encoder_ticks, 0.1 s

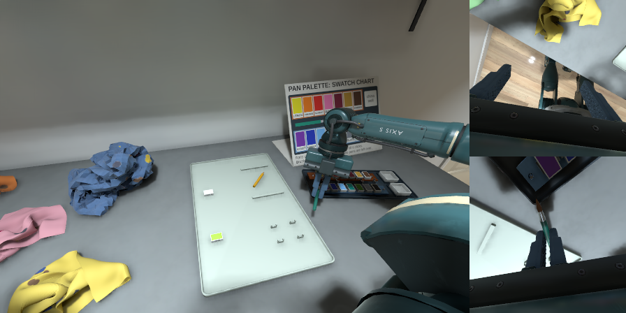R joints 72 89 -81 101 -78 87 66, 336 -451 58, -15 22 -96, -82 -57 0, 8. L joints -17 128 50 130 134 -86 61, 283 210 283, 0 0 -100, 0 -100 0, 110. Torso joints 336. Base. Head -30 36. Camera 105 -44 479, 70 -40 -59, -50 -87 0
2864,3062,1127,3199,1161,3042,2802,8,1850,3503,2619,3524,3578,1075,2737,110,336,0,0,2048,1707,2458

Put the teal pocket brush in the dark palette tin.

2854,3077,1135,3136,1182,3011,2918,0,1850,3503,2619,3524,3578,1075,2737,110,336,0,0,2048,1707,2458
